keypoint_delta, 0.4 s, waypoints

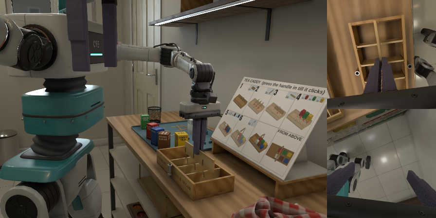R -114 15 454, 0 100 0, -11 0 -99, 128. L 120 317 811, -1 100 0, -92 0 -39, 4. Base. Camera 432, 0 21 98, 100 -1 0

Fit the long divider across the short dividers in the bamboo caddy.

R500500501 L500511500505501500497501496 B500500500
